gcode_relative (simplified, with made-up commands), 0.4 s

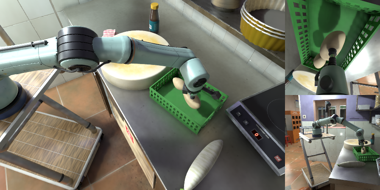R 999 208 908, 11 22 -97, -3 -97 -23, 0. Camera 935 -281 1553, -19 56 -81, 96 28 -4

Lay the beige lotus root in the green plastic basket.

G91 G1 X1.0 Y-0.9 Z-42.8
